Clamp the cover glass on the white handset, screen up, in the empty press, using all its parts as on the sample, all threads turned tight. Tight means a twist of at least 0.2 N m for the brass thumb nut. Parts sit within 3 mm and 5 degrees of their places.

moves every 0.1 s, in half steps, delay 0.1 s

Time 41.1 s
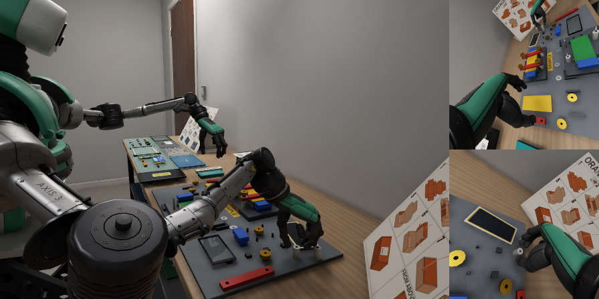C513 R543593386501600498600500508020t515529624i524563626m506564625r490540566l479539560e472547312 L489566500501600499419502559065t515493624i524413625m506413625r490460566l479461560e388532513

R499514498t500504500i500494500m500495500
R499504498t500503500i500494500m500495500
Rt500503500i500494500m500495500
Rt500504500i500493499m500495500
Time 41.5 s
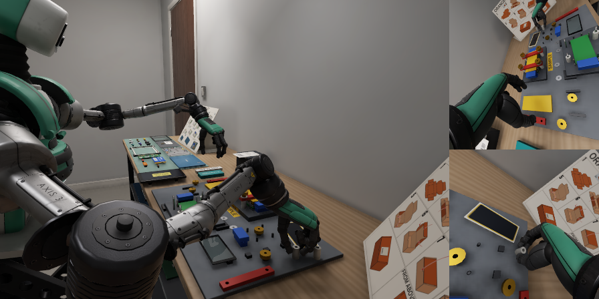C513 R542594386501600498600499508011t515532624i524557626m506559625r490540566l479539560e472547312 L489566500502600499419502559065t515493624i524413625m506413625r490460566l479461560e388532513

Rt500502500i500493499m500495500
Ri499498499m500499499
Rt500506498i499498499m500498498r500500499l500501499
Rt501512496i498497498m499497497r500500497l501500497
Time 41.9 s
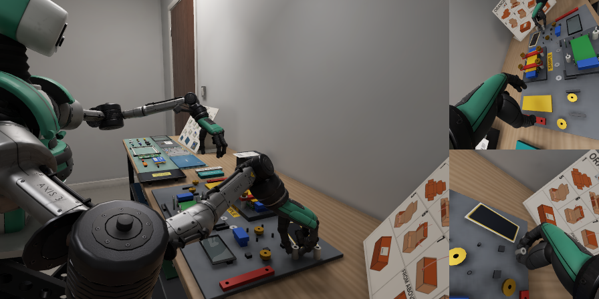C513 R542594386501600498600499508009t515532625i524555626m507557625r490540566l478539560e472547312 L489566500502600499419502559065t515493624i524413625m506413625r490460566l479461560e388532513

Rt501512496i498495498m499496498l501500497
Ri498493498m500495498r500500497l501501497
R498494501r500500497l501501497
R488474512
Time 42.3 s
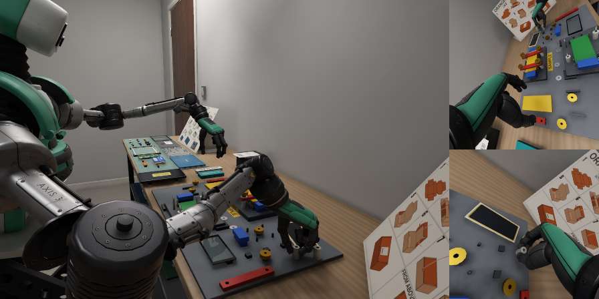C513 R542594386501600498600499508007t515534624i524555626m506557625r490540562l479540556e472547312 L489566500501600499419502559065t515493624i524413625m506413625r490460566l479461560e388532513

R473452525r500500497l500500498
R450452545
R430462562r500501497l500500498
R419472571
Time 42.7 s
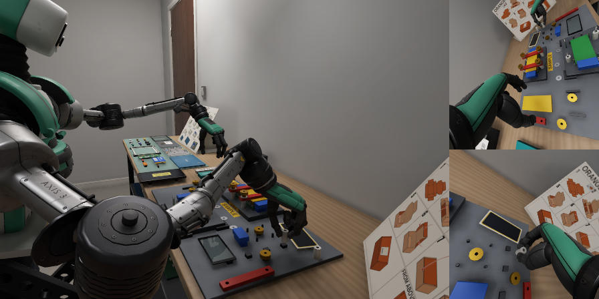C513 R533585395501600498600499508007t515534624i524555626m507557625r490540559l479540553e474546315 L489566500501600499419502559065t515493624i524413625m506413625r490460566l479461560e388532513

R418474574e514508547
R420476573501500502500r499501498l500501499e515506554
R420474573e514508559
R418478574501500502500e513510566
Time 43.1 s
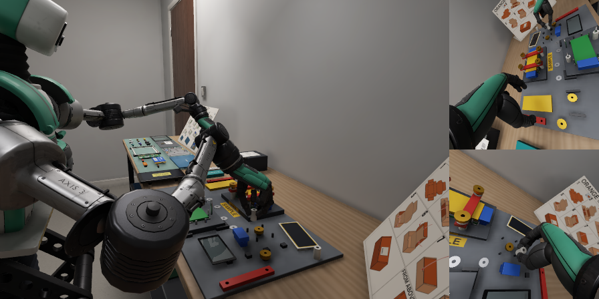C513 R516580411501600499600499507007t515534624i524555626m507557625r490542557l479541552e477548326 L489566500501600499419502559065t515493624i524413625m506413625r490460566l479461560e388532513

R421474574r500502499l500501499
R420476573
R421480572
R433496560
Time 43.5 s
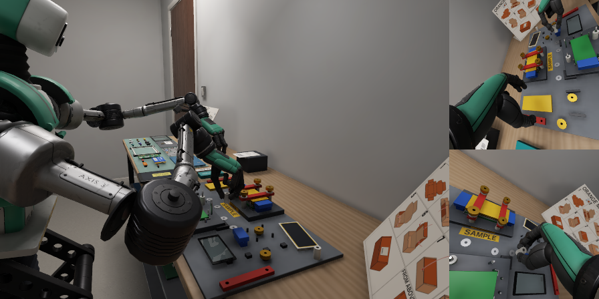C513 R499575426501600499600499507007t515534624i524555626m507557625r490543556l478542551e478550342 L489566500501600499419502559065t515493624i524413625m506413625r490460566l479461560e388532513

R450510545501500502500
R474512522
R491506508
hold
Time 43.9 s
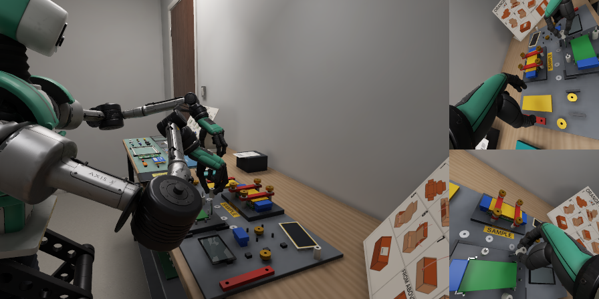C513 R492576433500600500600500507007t515534624i524555626m507557625r490543556l478542551e477552349 L489566500501600499419502559065t515493624i524413625m506413625r490460566l479461560e388532513

hold
R499498498502500499500
R497502499504500495500
R496506498505500493500
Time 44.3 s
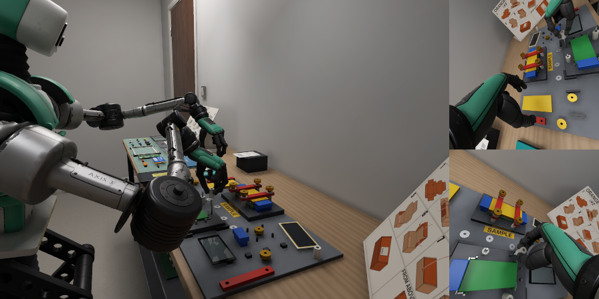C513 R492577433502600501600498507007t515534624i524555626m507557625r490543556l478542551e477552348 L489566500502600499419502559065t515493624i524413625m506413625r490460566l479461560e388532513

R497508499504500495500
R497508499
R498508501e501496495
R500508500
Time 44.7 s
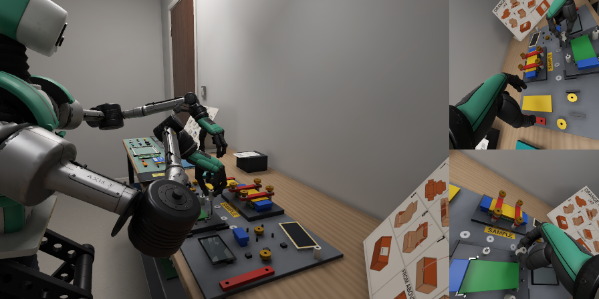C513 R491579433504600503600496507007t515534624i524555626m507557625r490543556l478542551e477553347 L489566500501600499419502559065t515493624i524413625m506413625r490460566l479461560e388532513

hold
hold
hold
R500522500t500508498i499495498m499496499
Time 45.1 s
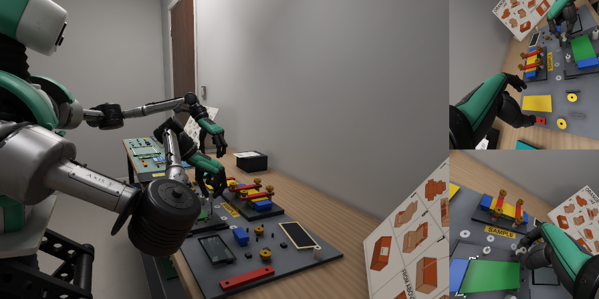C513 R492579433504600503600496507007t515534624i524555626m507557625r490543556l478542551e477553347 L489566500501600499419502559065t515493624i524413625m506413625r490460566l479461560e388532513

R500546500t500503499i500498499m500499499
R499554498t500499500i500501500m500501500
R500542500t500499500i500502500
R500524500t500498500i499502500m500502500
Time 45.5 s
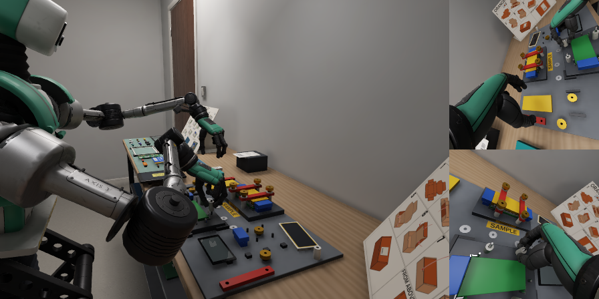C513 R492589433504600503600496507010t515532624i524556626m506558625r490543556l478542551e475556345 L489566500501600499419502559065t515493624i524413625m506413625r490460566l479461560e388532513

R500502500t500501500i499500500m500500499
R503466498t500497500i500503500m500503500
R513436495t500492500i500512500m500509500r500498503l500499503
R543438482500498500500t500485500i500514499m500515500r500499503e519466484
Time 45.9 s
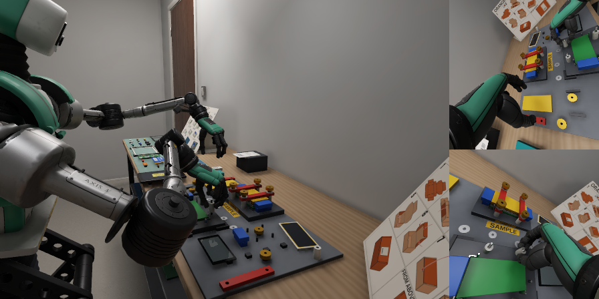C513 R493583432504600503600496507017t515529624i524560626m507562625r490543556l478541551e476555346 L489566500502600499419502559065t515493624i524413625m506413625r490460566l479461560e388532513

R577460469498496501500t500482500i500516499m500518500r500498506l501498506
R596488462498494501500t500482500i500519499m500518500r500499503l500499503
R601508462498494501500t500489500i500514500l500500503
R601520462498496501500t500496500m500506500r500500502l500500502
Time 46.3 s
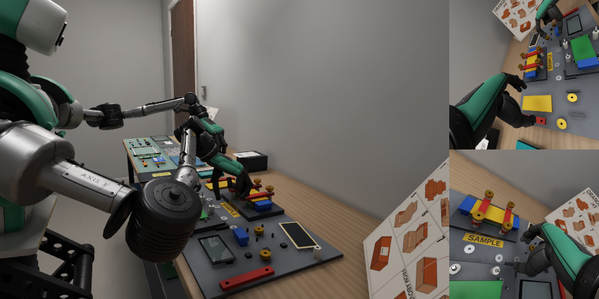C513 R511579425503600502599497511059t515508624i523583625m507583625r490541561l478540556e478550337 L489566500502600499419502559065t515493624i524413625m506413625r490460566l479461560e388532513

R600522460498496501500
R600522460496496500500r500500502
R602522461497496499500r500500502l501500501e504484484
R602522461498494501500r500500502
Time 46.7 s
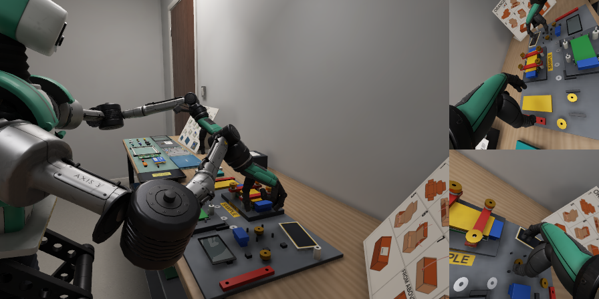C513 R535585415501600499599499515061t515508624i523585625m507585625r490541564l478540558e479547333 L489566500502600499419502559065t515493624i524413625m506413625r490460566l479461560e388532513

R598526461498494501500
R576536472r500499501l500499501
R550544482499498498500r500499501
R524532490
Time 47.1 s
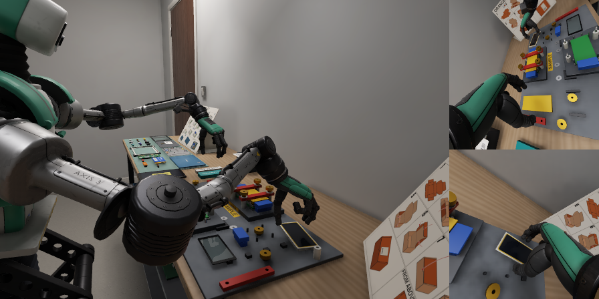C513 R548592410500600498599500517061t515508624i523585625m507585625r490540565l478539560e479547333 L489566500501600499419502559065t515493624i524413625m506413625r490460566l479461560e388532513

hold
hold
R498500501
hold
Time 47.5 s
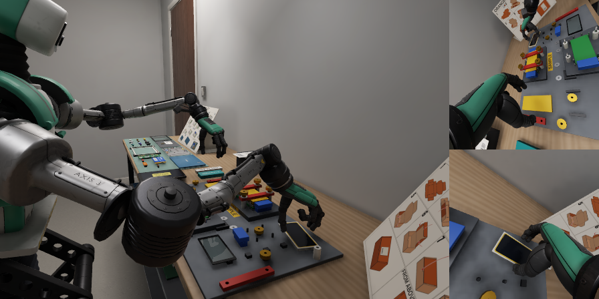C513 R550593409501600498598500517061t515508624i523585625m507585625r490540566l478539560e479547333 L489566500502600499419502559065t515493624i524413625m506413625r490460566l479461560e388532513

R499508503
R498514501
R498516501502500499500
R500514500
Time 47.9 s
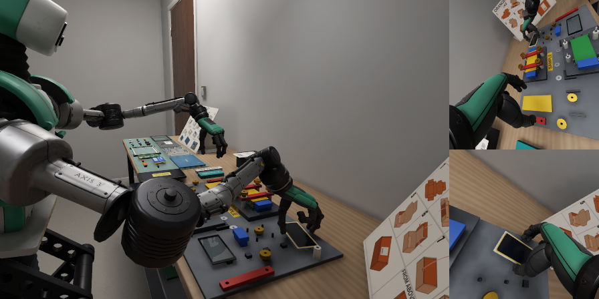C513 R549596410501600498598499517061t515508624i523585625m507585625r490540566l478539560e478548334 L489566500501600499419502559065t515493624i524413625m506413625r490460566l479461560e388532513

hold
R500502500
hold
Rt500506500i500495500m500495500
hold
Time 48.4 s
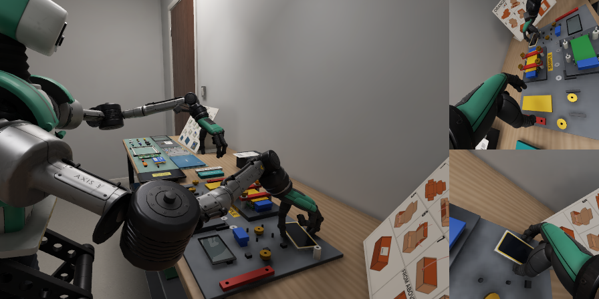C513 R549597410501600498598499517059t515509624i523584625m507584625r490540566l478539560e478549334 L489566500501600499419502559065t515493624i524413625m506413625r490460566l479461560e388532513

Ri500495500m500495500
Rt500501500i500499500m499500500
Rt501513499i500494500m500495499r500500499l501501499
Rt502525496i499489499m500489498r500500497l501500497
Rt503533493i499484498m500485497l501500497
Rr500500497l501500497
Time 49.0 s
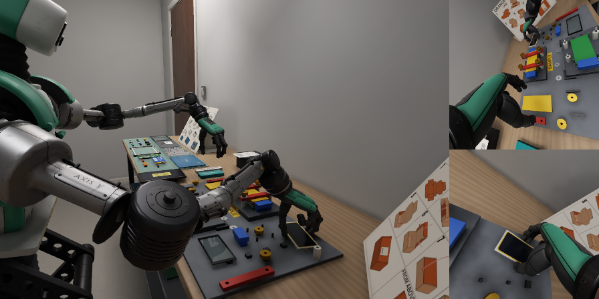C513 R549597410501600498598499517052t515513624i524581625m507580625r490540564l479539558e478549334 L489566500502600499419502559065t515493624i524413625m506413625r490460566l479461560e388532513

Rt502529494i499483498m499485497r500500497l501500497
Ri499489498
Rt502524494i499488498r500500497l500500498
R499508498t502526493m499487496l500500498 L502500499
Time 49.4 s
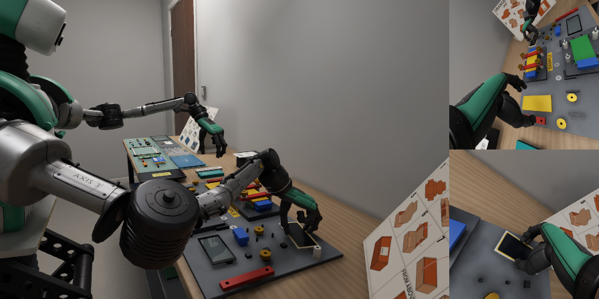C513 R550596410502600499598499517041t515520624i523575625m506577625r490540561l479539555e478548334 L488566500502600499419502559065t515493624i524413625m506413625r490460566l479461560e388532513

hold
Ri499488497m500486496r500501498l500501498
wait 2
R499506498r499501499l500501499
R499504498
R499500498
R497490499r500502499l500501499
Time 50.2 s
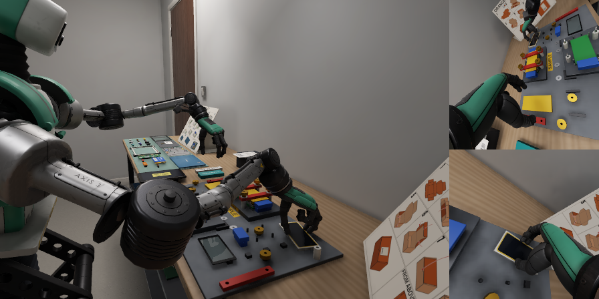C513 R549595410501600498599499517041t515520624i523575625m507577625r490541557l478541551e478548334 L489566500501600499419502559065t515493624i524413625m506413625r490460566l479461560e388532513

R493468500
R482444506
R454438516500496500500
R426444527500492500500e504486486
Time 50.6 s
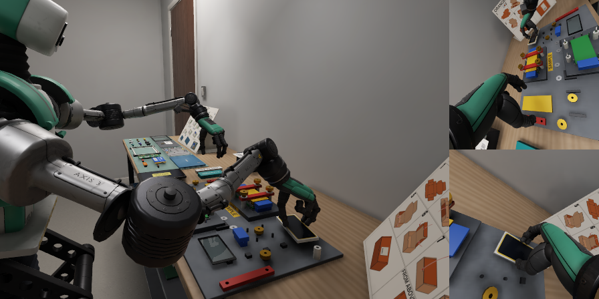C513 R545586411501600499598499518041t513520624i523574625m507577625r490543556l478542550e479546332 L489566500501600499419502559065t515493624i524413625m506413625r490460566l479461560e388532513

R408456533500490500500
R402468534501488502500
R398476536499488503500
R398476536499490503500
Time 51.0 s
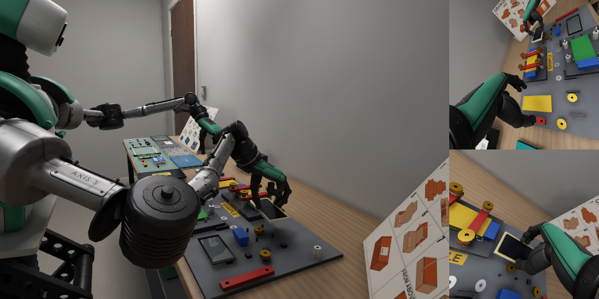C513 R525579419502600499597499526041t513520624i523574625m507577625r490543556l478542550e479546331 L489566500501600499419502559065t515493624i524413625m506413625r490460566l479461560e388532513

R398476539501490502500
R399476538501490502500e504500523
R398476539500488500500
R398474536498490501500
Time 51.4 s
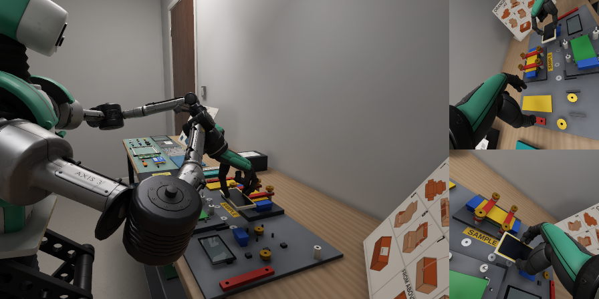C513 R504574427502600500595498533041t513520624i523574625m507577625r490543556l478542550e479547335 L489566500501600499419502559065t515493624i524413625m506413625r490460566l479461560e388532513

R398476536499490503500
R401484537501490502500
R409510535501490502500
R421540528500490500500
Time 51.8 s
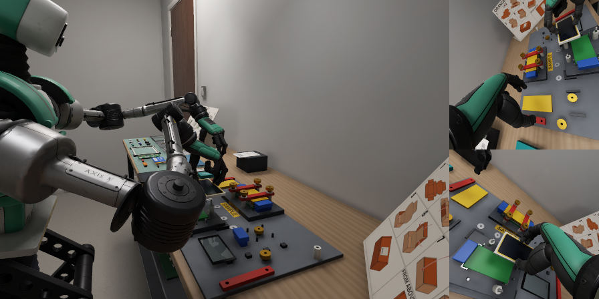C513 R484571435501600500592499539041t513520624i523574625m507577625r490543556l478542550e479549345 L489566500502600499419502559065t515493624i524413625m506413625r490460566l479461560e388532513

R448560519e488524512
R477564509
R494544501
hold
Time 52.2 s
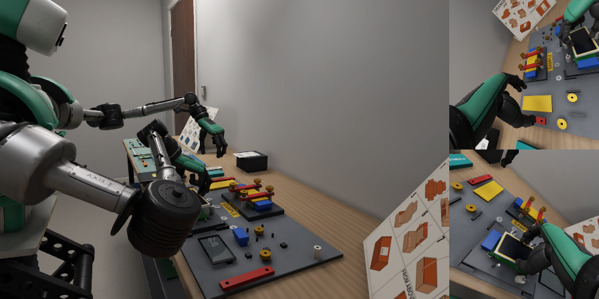C513 R477583437501600500591499542041t513520624i523574625m507577625r490543556l478542550e477554346 L489566500501600499419502559065t515493624i524413625m506413625r490460566l479461560e388532513

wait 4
R500498500
hold
hold
R500498500501502502500
R500502500501508502500
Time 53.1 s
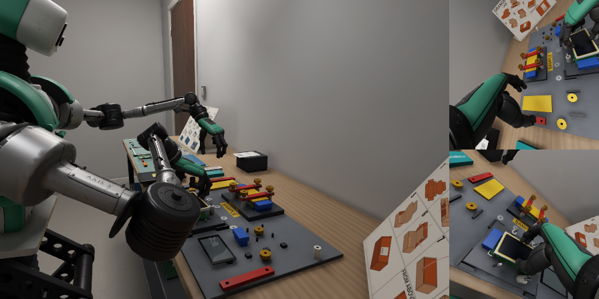C513 R477583437501600500591499542041t513520624i523574625m507577625r490543556l478542550e476554346 L489566500501600499419502559065t515493624i524413625m506413625r490460566l479461560e388532513

R500506500500510500500
R500508500
R500508500
R500510500
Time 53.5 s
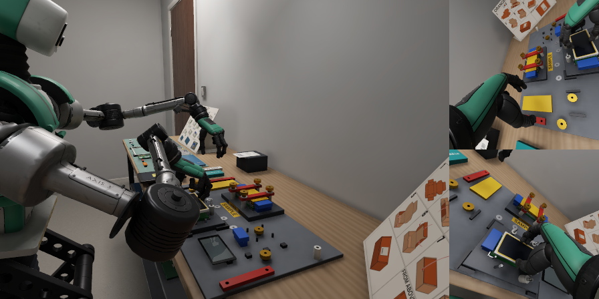C513 R477585437501600501593499537041t513520624i523574625m507577625r490543556l478542550e476555346 L489566500501600499419502559065t515493624i524413625m506413625r490460566l479461560e388532513

R500510500
R501510502
R501510502
R501510502
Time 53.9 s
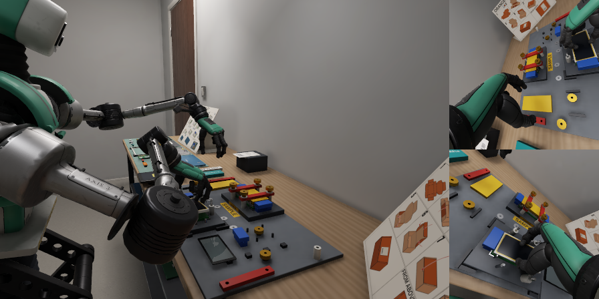C513 R477587437501600501593499537035t514521624i522563622m507578625r490543556l478542550e475556346 L489566500502600499419502559065t515493624i524413625m506413625r490460566l479461560e388532513

R503498501
hold
Ri500500501
hold
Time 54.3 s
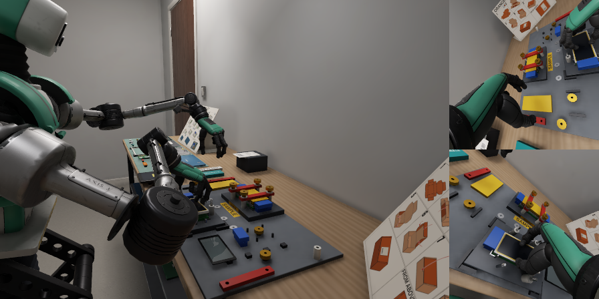C513 R476587437501600500593499537034t514522624i522563623m507579626r490543556l478542550e475556346 L489566500502600499419502559065t515493624i524413625m506413625r490460566l479461560e388532513

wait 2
R504492500
R504486500
R503480501
R503480501
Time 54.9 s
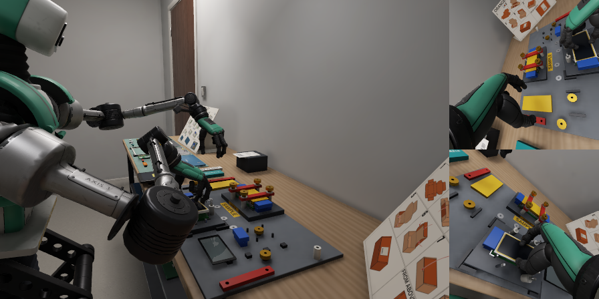C513 R477586437500600500593499537034t513522624i522563623m507579626r490543556l478542550e476555347 L489566500502600499419502559065t515493624i524413625m506413625r490460566l479461560e388532513

Rt504524493
R500496500t503521493i500497499m499485496
Rt501512496i500490498m499489498
Rt498483507i502505502m500505504r500497510l501497509
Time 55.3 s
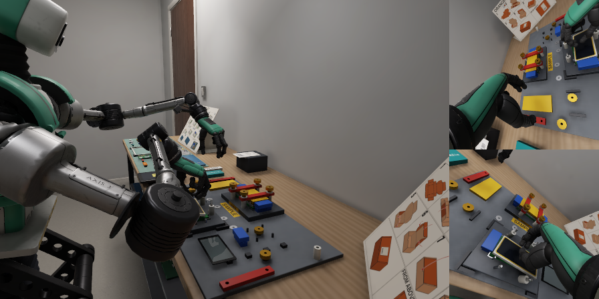C513 R477584437501600501593499537000t517547617i522561623m506562621r490543556l478542550e476555347 L489566500501600499419502559065t515493624i524413625m506413625r490460566l479461560e388532513

Rt498485508i502504503m500503504
Rt498488506i501502502m501502503
Rt500500502m500497501
Rt500504501i500495500m500496501
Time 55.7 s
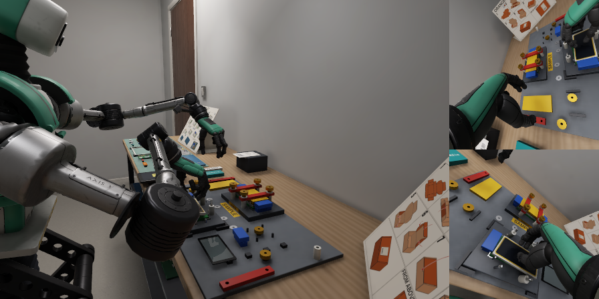C513 R477584437501600501593499537013t515534624i524563625m506563625r490540566l479539559e476555347 L489566500501600499419502559065t515493624i524413625m506413625r490460566l479461560e388532513

Rt500504500i500496500m500496500
Rt500505500i500495500m500495500
Rt500504500i500495500m500495500
Rt500504500i500495500m500495500
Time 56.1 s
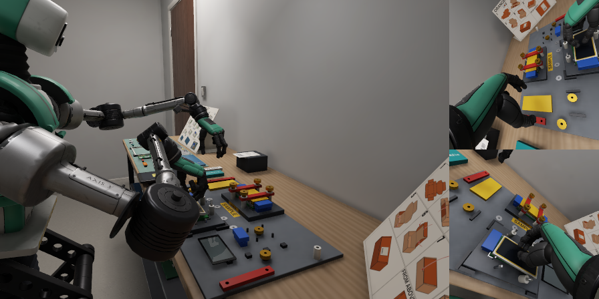C513 R477584437501600501593499537003t515539624i524557625m506557625r490540566l479539559e476555347 L489566500501600499419502559065t515493624i524413625m506413625r490460566l479461560e388532513

Rt500501500i500498500m500499500
R502490499493502504500t500491500i500507500m500507500
R501480497484506512500t500484500i500514500m500513500
R499492498481508516500t500481500i499514500m500517500
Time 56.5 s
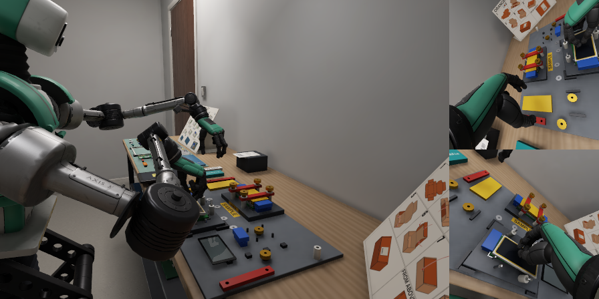C513 R477582437499600497593502536006t515537624i524558625m506559625r490540566l479539559e476554350 L489566500501600499419502559065t515493624i524413625m506413625r490460566l479461560e388532513

R499518498484506512500t500481500i500518500m500518500
R501524497490504506500t500481500i500518500m500518500
R499512498i500514500
hold
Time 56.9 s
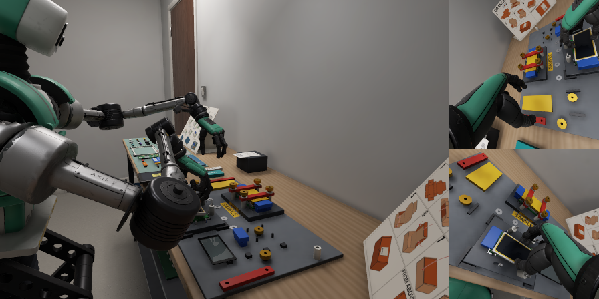C513 R476585436491599488594513531052t515514625i524580626m506581626r490540566l479539559e476554353 L489566500501600499419502559065t515493624i524413625m506413625r490460566l479461560e388532513

R499500498500500500500
R500500500
hold
hold
hold
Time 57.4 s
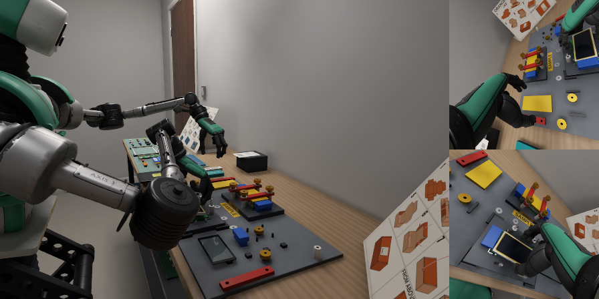C513 R476585436491599488594513531060t515509625i523584625m506585625r490540566l479539559e476554353 L489566500501600499419502559065t515493624i524413625m506413625r490460566l479461560e388532513

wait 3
R499510498498500501500
R498518497
R499522498
R500518500501500502500
R500510500
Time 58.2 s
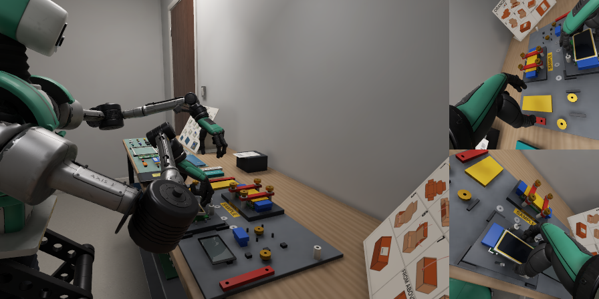C513 R476589436490599487594514531060t515509625i523584625m506585625r490540566l479539559e475556352 L489566500501600499419502559065t515493624i524413625m506413625r490460566l479461560e388532513

hold
hold
Rt500506500i500495500m500495500
hold
Rt500506500i500495500m500495500
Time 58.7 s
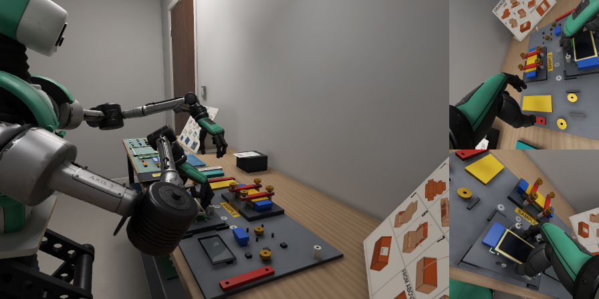C513 R476589436490599487594514531056t515511625i523582626m506582625r490540566l479539559e475556352 L489566500502600499419502559065t515493624i524413625m506413625r490460566l479461560e388532513

Rt500503500i500499500m500499500
Rt500510499i500496500m500496499r500501498l500501498
Rt501517498i500493499m500493498r500500497l501500497
Rt501518497i499492499m500492498r500500497l501500497
Rt501519497i499490499m500490498r500500497l501500497
Rr500500497
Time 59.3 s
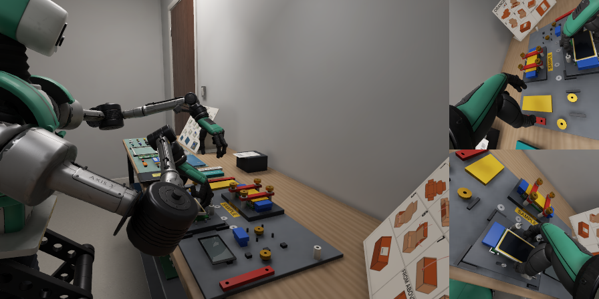C513 R476589436490599487594514531053t515513624i524581625m507581625r490540563l479539556e475556352 L489566500501600499419502559065t515493624i524413625m506413625r490460566l479461560e388532513

Rr500500497l500500498
Rr500500497l500500498
R500496500
R500492500r500501497l500501498
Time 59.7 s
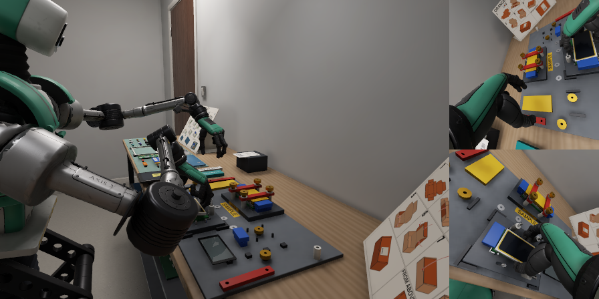C513 R476589436490599487594514531053t515513624i524581625m507581625r490540559l479539554e475556352 L489566500501600499419502559065t515493624i524413625m506413625r490460566l479461560e388532513

R500482500
R499466498501500497500
R499460498506496494500
R498470501514490487500r499501499l500501499
